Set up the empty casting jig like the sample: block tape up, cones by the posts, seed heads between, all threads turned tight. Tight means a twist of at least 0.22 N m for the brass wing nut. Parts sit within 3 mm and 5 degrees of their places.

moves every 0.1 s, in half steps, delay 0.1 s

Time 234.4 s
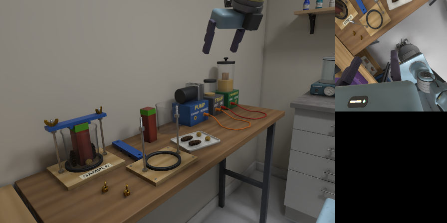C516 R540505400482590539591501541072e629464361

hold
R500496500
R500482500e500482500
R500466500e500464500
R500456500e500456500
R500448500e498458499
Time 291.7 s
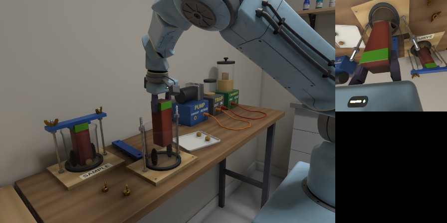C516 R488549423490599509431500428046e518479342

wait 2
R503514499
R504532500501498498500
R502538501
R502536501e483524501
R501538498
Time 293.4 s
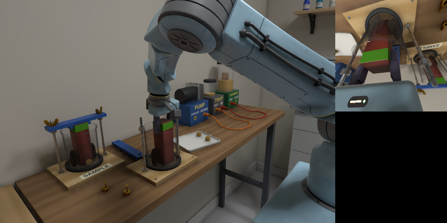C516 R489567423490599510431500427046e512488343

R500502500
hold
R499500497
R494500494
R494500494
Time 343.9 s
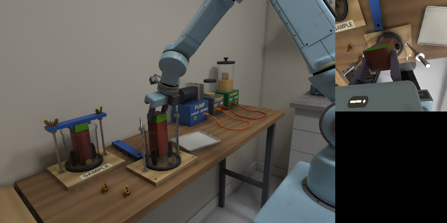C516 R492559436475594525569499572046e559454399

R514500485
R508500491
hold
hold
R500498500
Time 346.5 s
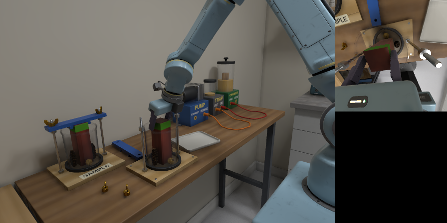C516 R495564433475594525569500573058e557455398

R506500506
hold
hold
hold
R500474500
R502450497
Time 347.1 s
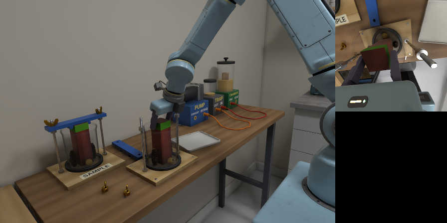C516 R496564434475594524569500573058e558455399

R512446489
R521462478
R540498459
R555530447
R552538448
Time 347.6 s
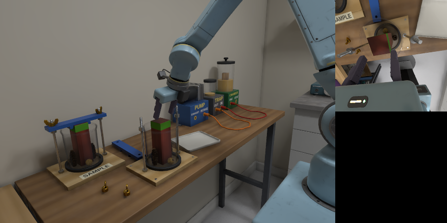C516 R499554430474593525569500573058e567449393

R540532459
R526522474
R514510485
R507504493
R504502498
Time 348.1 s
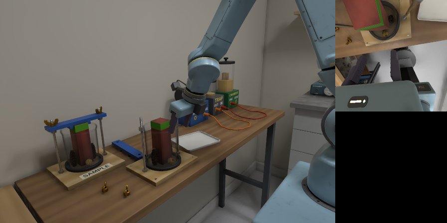C516 R511562419474593525569500573058e566447386

hold
hold
hold
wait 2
R479486515498500499496
R456472531497502498500
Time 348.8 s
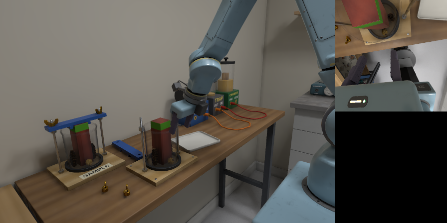C516 R511562419475594524569500573058e566447385

R439462547496504495500e498514537
R426456552496502495500e484520540
R417464559493502496500e470530550
R416482565493504493500e453542558
R415512562493506493500
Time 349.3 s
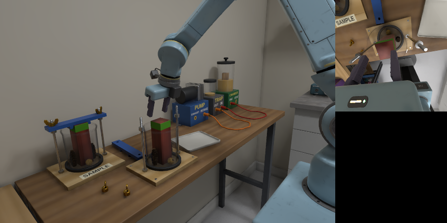C516 R492552433480596520571500571054e563452397

R417536559493506493500
R428558554493506493500
R437574547494506494500
R454590535496504495500
R471600524
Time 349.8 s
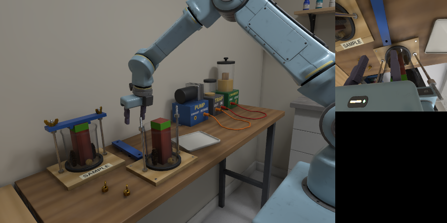C516 R472566448487598514575500567054e545471413

R482596513498500499500
R491580506
R496552502
R497530501
R500514500
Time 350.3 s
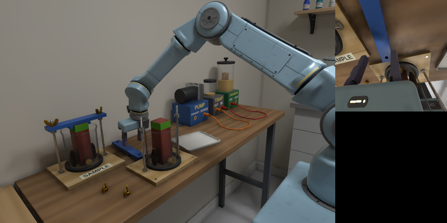C516 R468586450489599513575500566054e535486420

R500506500
hold
hold
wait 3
R501520506500502500500
R502540508500504500500
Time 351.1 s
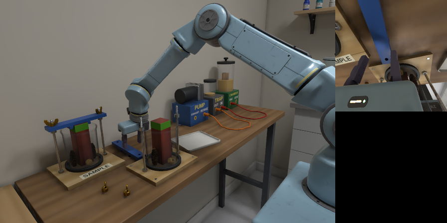C516 R468588450488598513575500566054e534488420

R496546507
R492538502
R489526498
R492516495
R495506497
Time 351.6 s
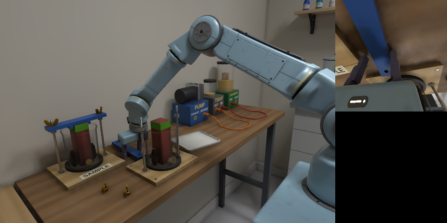C516 R467599451489599513576500565054e530495422

hold
hold
R500500500500500500474
hold
hold
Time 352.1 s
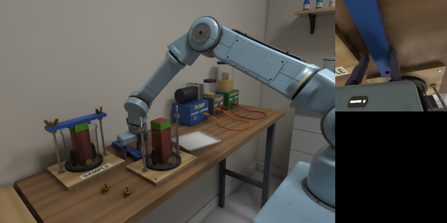C516 R466599451489599513576500565048e530495422

hold
hold
hold
hold
R500500500500500500490
hold
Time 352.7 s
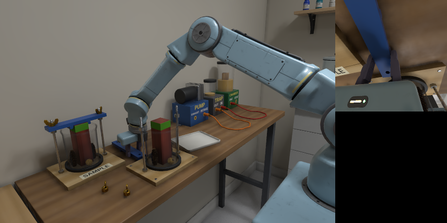C516 R466599451489599513576500565035e530495422

hold
hold
hold
R502476501500504500500
R504450505500510500500
R509426515497530501500
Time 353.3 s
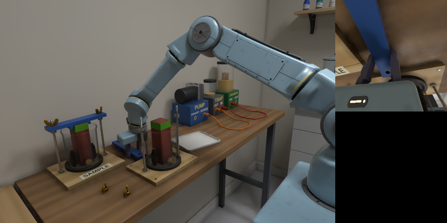C516 R466597451489599513577500564035e530494421

R516414527494550498500
R522406528494562498500
R529408518497566498500
R536414499498566499500
R546422480499566497500
